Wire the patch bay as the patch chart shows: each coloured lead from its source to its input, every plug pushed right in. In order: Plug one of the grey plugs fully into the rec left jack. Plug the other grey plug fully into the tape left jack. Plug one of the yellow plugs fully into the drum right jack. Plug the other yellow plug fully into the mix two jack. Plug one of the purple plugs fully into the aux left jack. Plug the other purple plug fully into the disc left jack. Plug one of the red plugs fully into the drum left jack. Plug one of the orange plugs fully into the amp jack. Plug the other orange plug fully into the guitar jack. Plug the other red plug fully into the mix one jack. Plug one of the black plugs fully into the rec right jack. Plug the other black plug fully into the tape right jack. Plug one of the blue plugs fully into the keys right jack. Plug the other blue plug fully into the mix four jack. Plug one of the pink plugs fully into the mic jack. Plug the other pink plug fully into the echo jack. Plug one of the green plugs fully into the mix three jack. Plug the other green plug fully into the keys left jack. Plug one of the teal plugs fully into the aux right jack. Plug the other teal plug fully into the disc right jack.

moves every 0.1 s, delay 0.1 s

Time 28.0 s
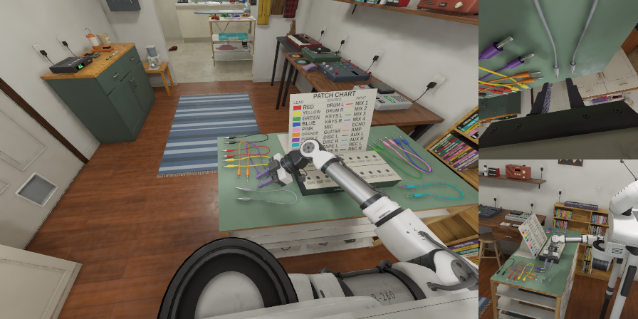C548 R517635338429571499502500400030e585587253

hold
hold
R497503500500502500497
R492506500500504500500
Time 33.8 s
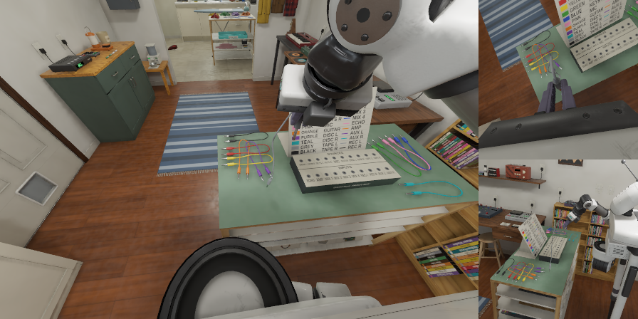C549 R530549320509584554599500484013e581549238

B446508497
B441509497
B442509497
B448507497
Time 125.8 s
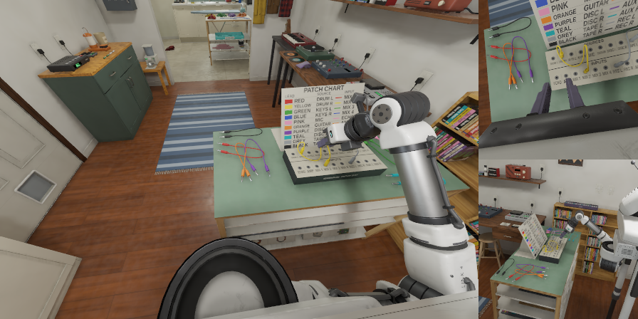C548 R568592349494587548599500512030e584595245

R447518528474499497500
R452530528474499496500e485442562
R458541527473498496500e478447560
R466546524472499496500e469463566
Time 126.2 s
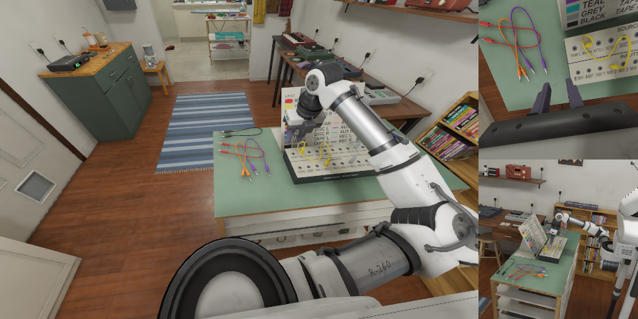C548 R545603362499600507599500514030e580566278

R470551523471498496500e461482570
R476550521471498495500e452487571
R481547518472498495500e447497566
R485544515473499495500e442506561
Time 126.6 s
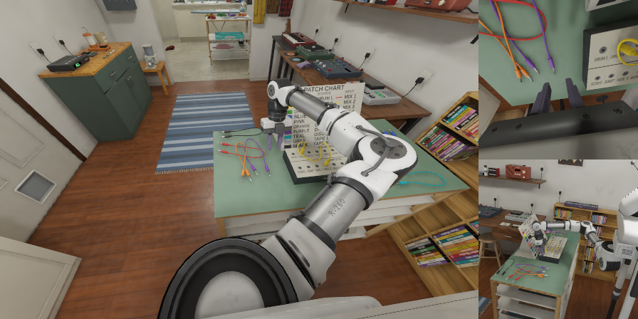C548 R534624371505593464599501516030e560561308

R489536512477499496500e446515550
R492525508485499497500e462520533
R496515504492499498500e479517517
R499507501497499499500e491508508
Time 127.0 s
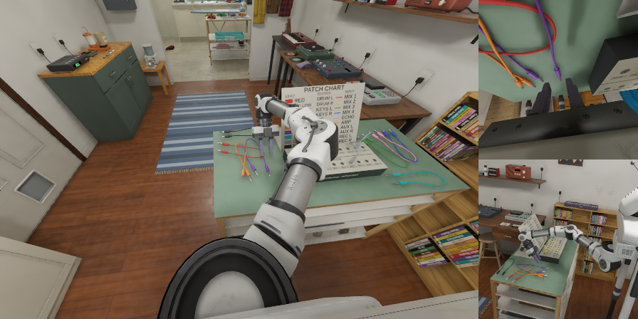C548 R530635375509581443599501517030e545566322

Re498501502
hold
hold
hold
R501503498499500500500
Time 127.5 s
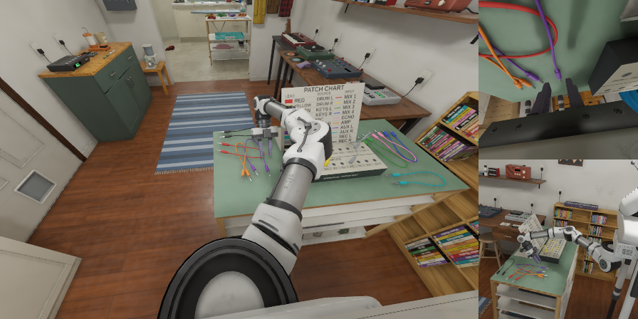C548 R530636375510581442598501518030e543568323

R501507494498500500500e500499500
R502512489497499499500e500495499
R502515486497499499500e503498498
R502518486497499499500
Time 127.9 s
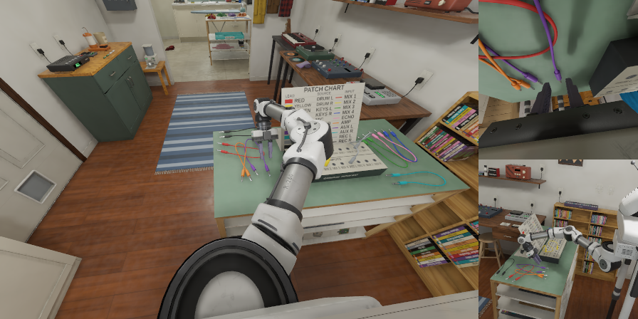C548 R531639372511579440598501518030e543567323

R503519487497499499500
R502516490
R501511494
R501507497
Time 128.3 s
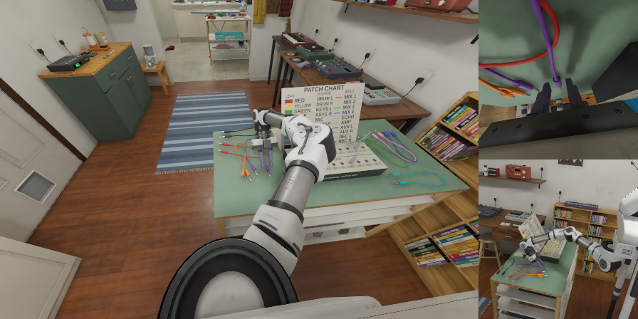C548 R531646367512577437598500519030e545570322

R501504498
hold
hold
R500502499500500500470
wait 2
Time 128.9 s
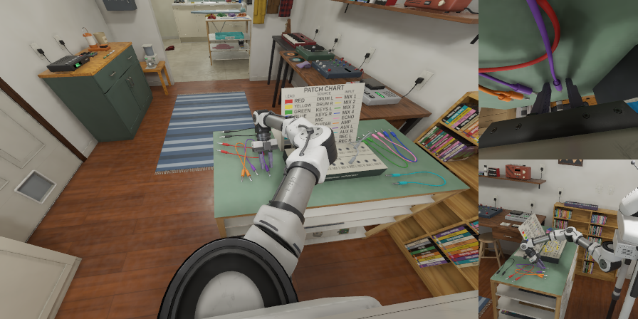C548 R532648366512577437598500519030e546571322

hold
hold
hold
hold
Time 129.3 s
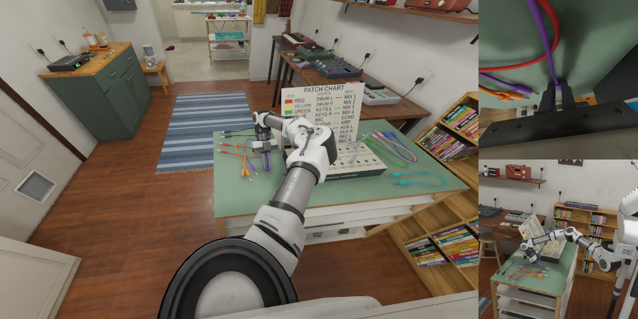C548 R532648366512577437598500519013e546571322

hold
R500497500
R500490501501500500500
R497478506504501501500e502482496
R493467512508501502500
R487458520514500503500
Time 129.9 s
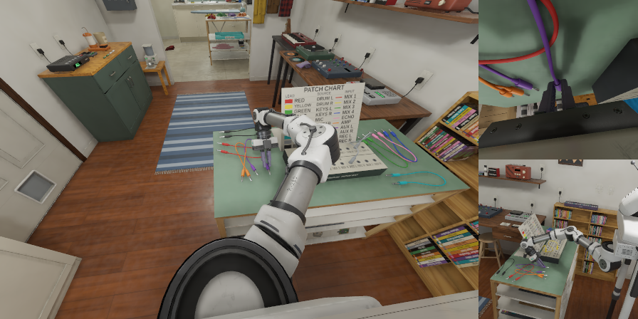C548 R531642368511579440598500519013e546565320

R483453527519500504500
R480450531522501505500e503464487
R480450532523501505500e502465486
R479450532524501505500e502469486
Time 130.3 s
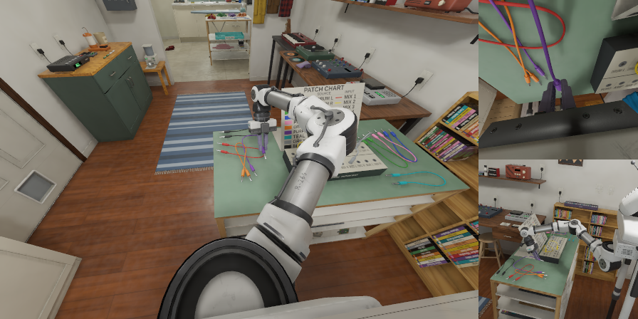C548 R525625378507592460598500518013e548554317

R480449531523501504500e507483487
R482448529523501504500e512496488
R485446525524501505500e515502489
R488443519524500505500e516499485
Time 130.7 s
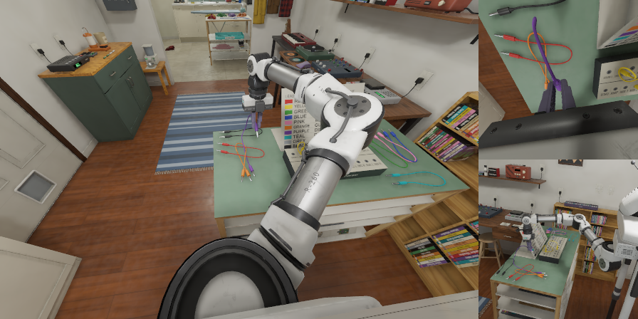C548 R516603391501600493599500517013e550546312

R492439514524500504500e516496483
R493438512523501504500e514500486
R494438511523501504500e512499487
R494439511523501504500e510494485
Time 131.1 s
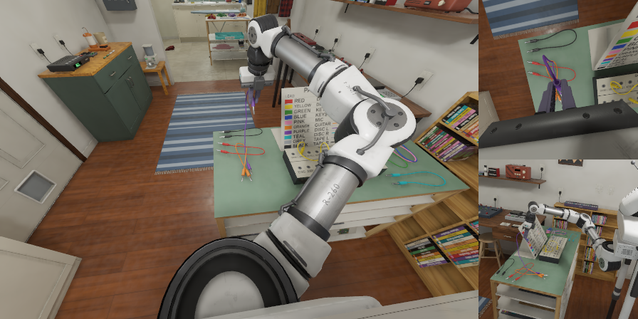C548 R512574398495595532599500516013e557545304

R494438510524500504500e508499490
R494441510523500504500
R495447510521501504500
R496459507516501503500
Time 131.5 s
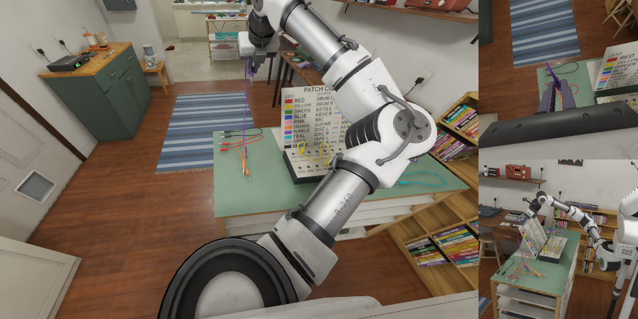C548 R510548402491579561599500515013e560543300

R497472504510500502500
R499487503505500501500
hold
hold
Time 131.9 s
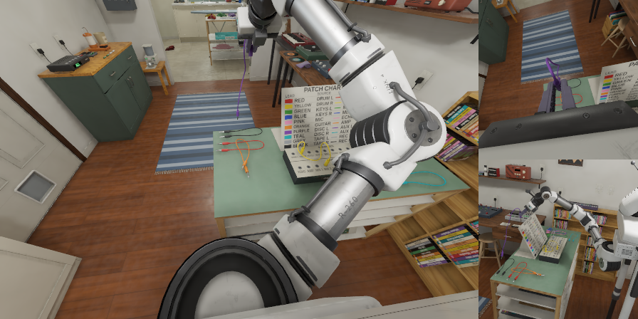C548 R509538404489570571599500515013e560543300

hold
hold
hold
R499501500
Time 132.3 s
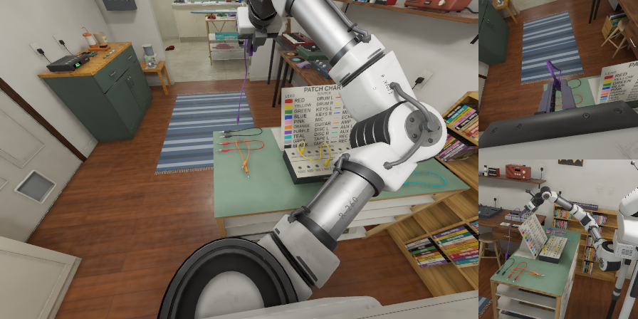C548 R509538404489570571599500515013e560543300

hold
hold
hold
hold
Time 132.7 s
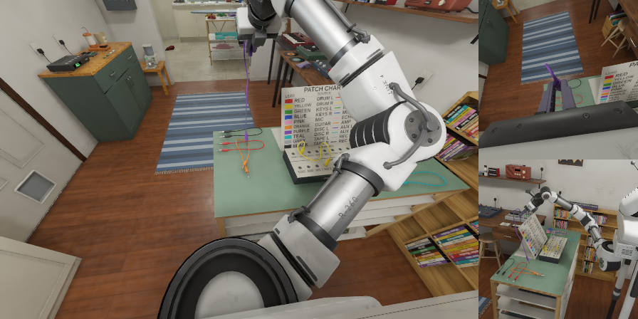C548 R509538404489570571599500515013e560543300

hold
hold
hold
hold
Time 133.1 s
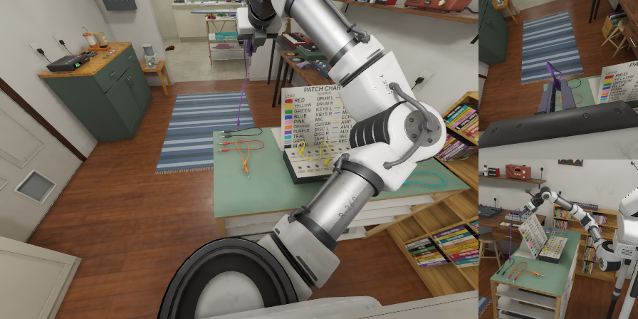C548 R509538404489570571599500515013e560543300

hold
hold
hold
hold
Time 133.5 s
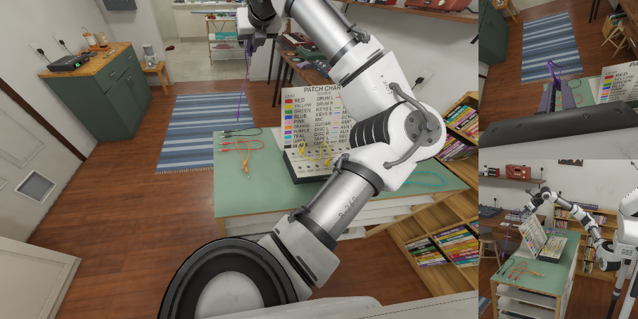C548 R509538404489570571599500515013e560543300

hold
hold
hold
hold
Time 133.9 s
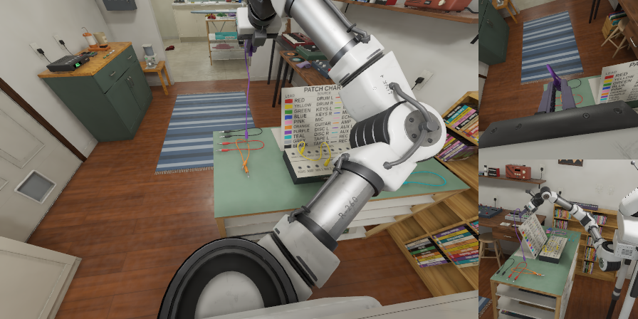C548 R509538404489570571599500515013e560543300

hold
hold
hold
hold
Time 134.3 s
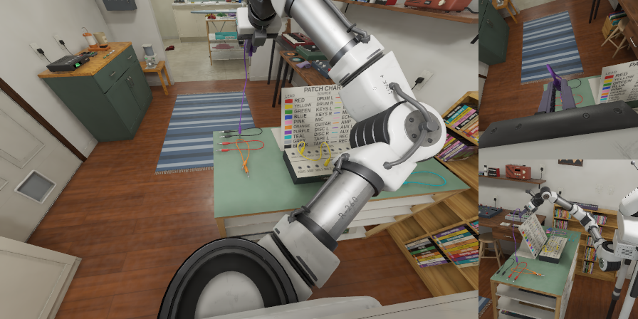C548 R509538404489570571599500515013e560543300

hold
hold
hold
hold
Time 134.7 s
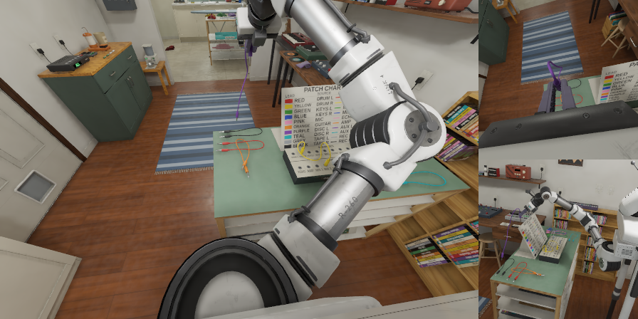C548 R509538404489570571599500515013e560543300

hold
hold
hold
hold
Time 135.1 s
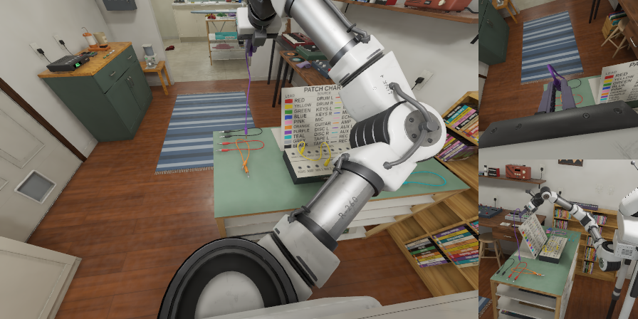C548 R509538404489570571599500515013e560543300

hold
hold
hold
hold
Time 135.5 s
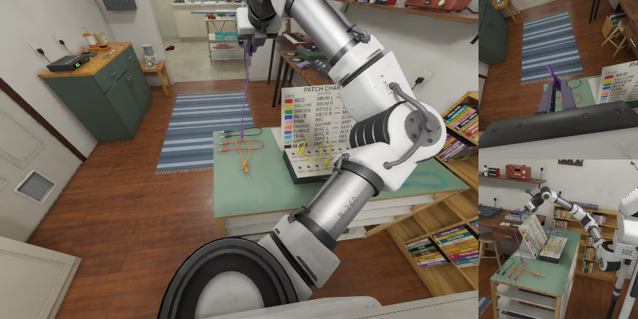C548 R509538404489570571599500515013e560543300

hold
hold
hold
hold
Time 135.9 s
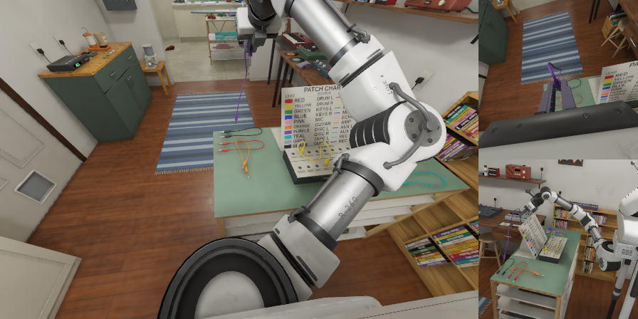C548 R509538404489570571599500515013e560543300

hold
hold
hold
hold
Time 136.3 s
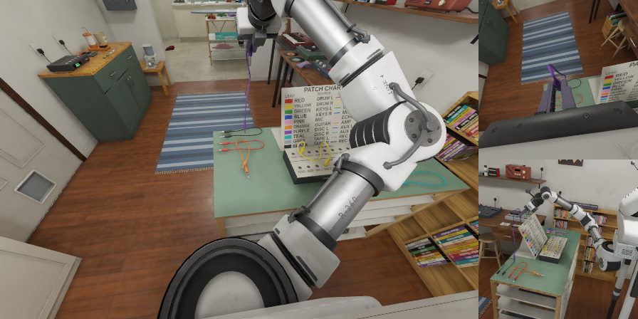C548 R509538404489570571599500515013e560543300

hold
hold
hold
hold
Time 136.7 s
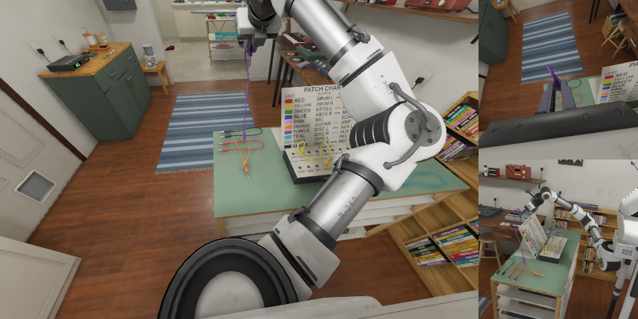C548 R509538404489570571599500515013e560543300

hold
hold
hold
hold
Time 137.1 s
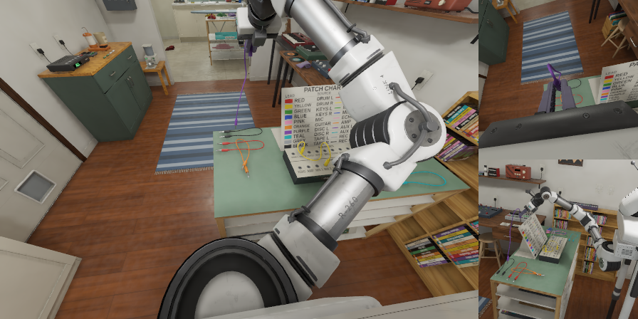C548 R509538404489570571599500515013e560543300

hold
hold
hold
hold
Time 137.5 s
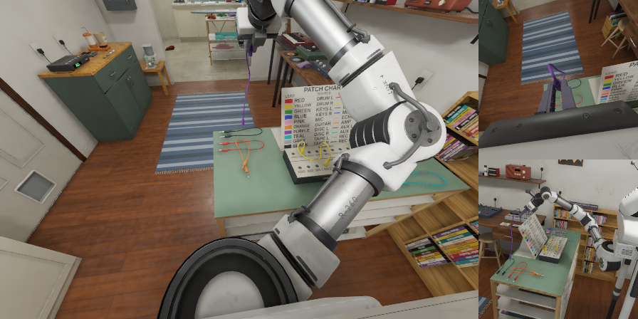C548 R509538404489570571599500515013e560543300

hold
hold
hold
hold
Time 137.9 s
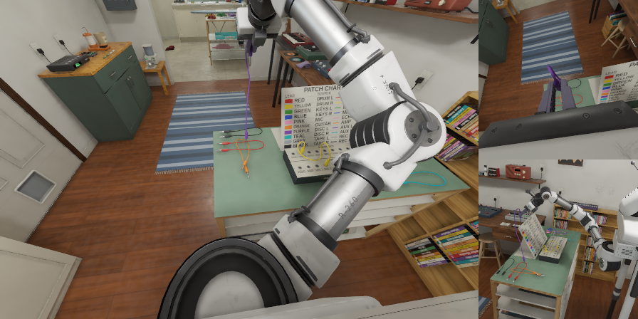C548 R509538404489570571599500515013e560543300

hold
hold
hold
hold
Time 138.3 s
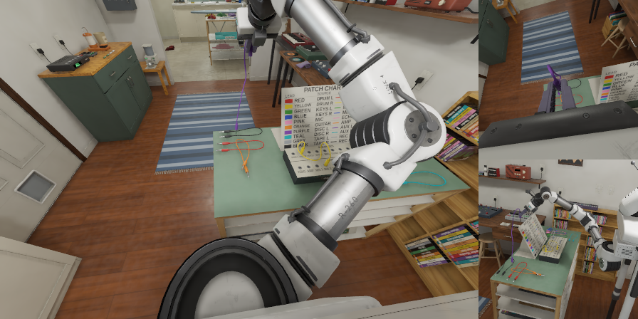C548 R509538404489570571599500515013e560543300

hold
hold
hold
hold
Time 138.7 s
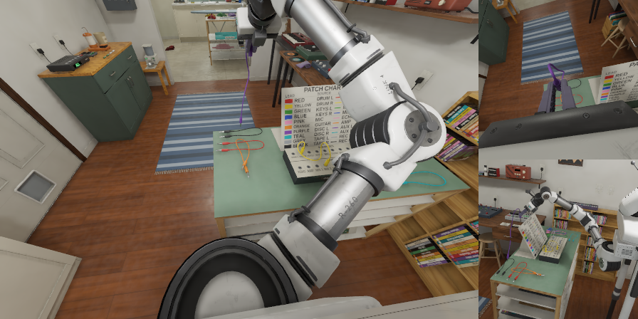C548 R509538404489570571599500515013e560543300

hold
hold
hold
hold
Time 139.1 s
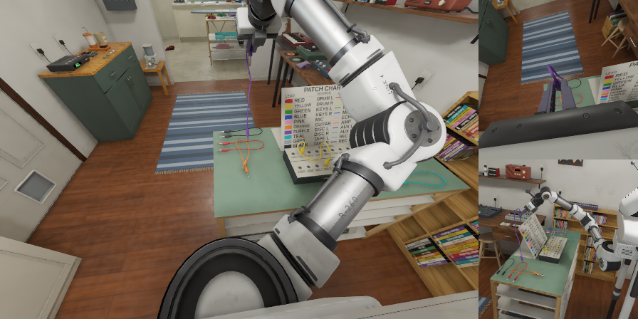C548 R509538404489570571599500515013e560543300

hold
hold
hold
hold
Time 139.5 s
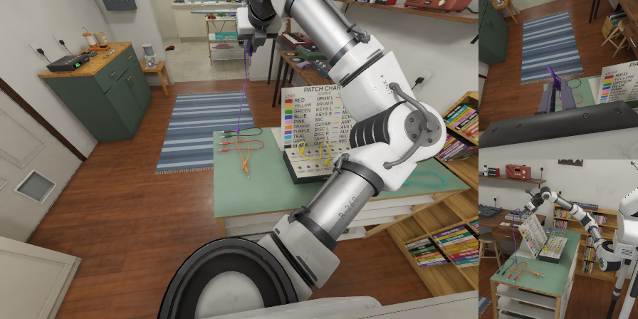C548 R509538404489570571599500515013e560543300

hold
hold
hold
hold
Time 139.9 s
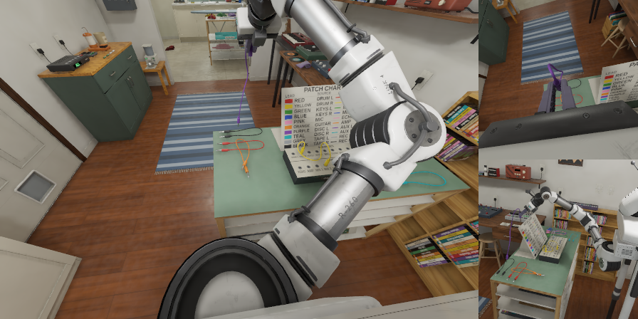C548 R509538404489570571599500515013e560543300

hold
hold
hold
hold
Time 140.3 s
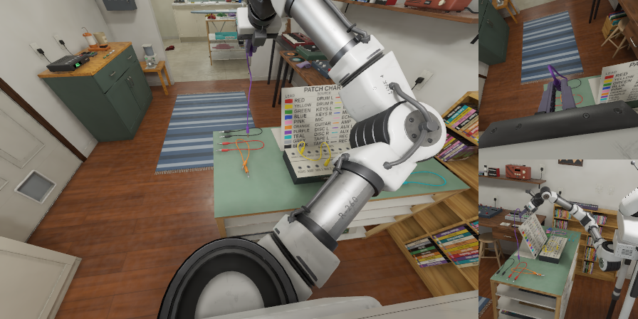C548 R509538404489570571599500515013e560543300

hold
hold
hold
R505500492504500500500
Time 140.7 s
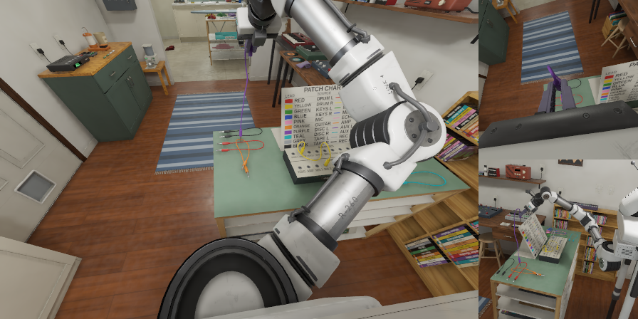C548 R509538404489570571599500515013e560543300

R510499482509500501500e523510476
R518499468516500503500e537522459
R524498456521499504500e543534446
R528498448523499504500e543547437
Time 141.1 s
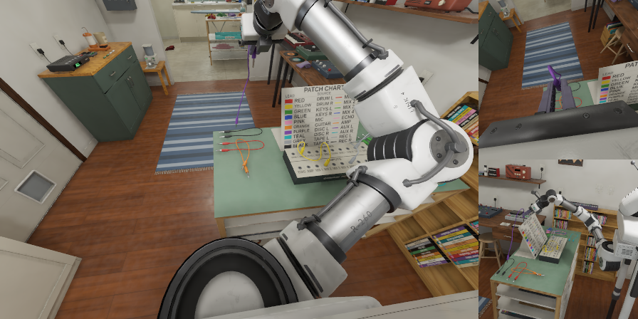C548 R513538397489560579599500514013e569548290

R530498445523499504500e535555436
R530499444522499504500e525560437
R530499444521499504500
R530499443519500503500e506566440
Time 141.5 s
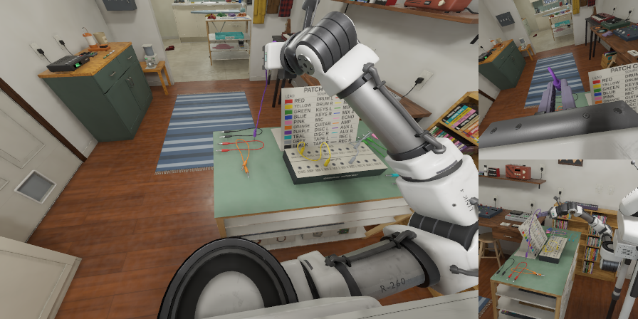C548 R526537371485526595599500515013e585577257

R530499444517500503500e497564441
R530499444515500503500e488561444
R531499444513499502500e481559447
R531499444511499502500e475559457
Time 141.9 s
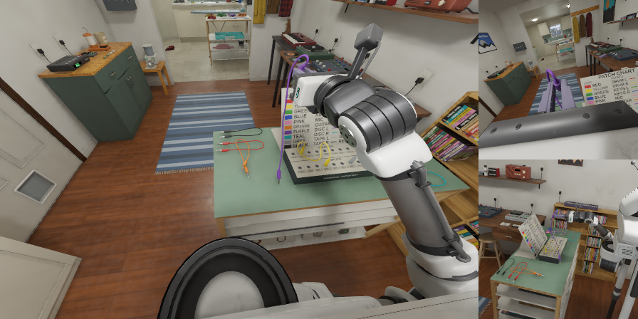C548 R537537350485504599599500515013e584597239

R531499444510500502500e470566482
R532500445508500501500e468564500
R533503446506500501500e469554507
R534504446504500501500e474542513
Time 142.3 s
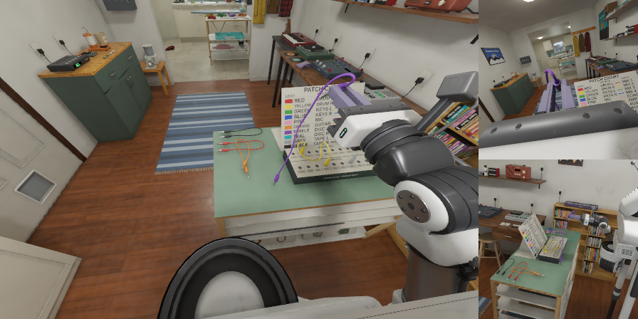C548 R550536325485489598599500515013e572623228

R536506447503500500500e479532517
R539510451e485521513
R541515454499499500500e490513506
R544519458497499500500e494507501
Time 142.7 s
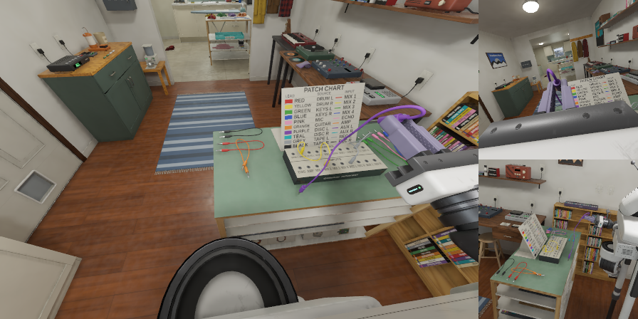C548 R567540300486484598599500514013e561638233

R546523463495500499500e497502498
R548529470493500499500e499500498
R549534476492500499500e502498498
R549538485490500499500e504496500
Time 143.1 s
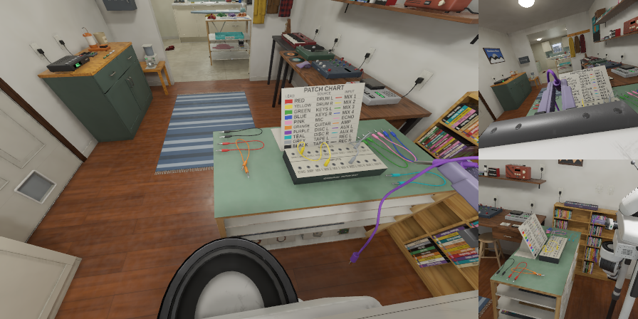C548 R583549287486490598599500514013e560639233

R548541493488501498500
R547543502486501498500
R546545508484501498500
R545544516482501498500
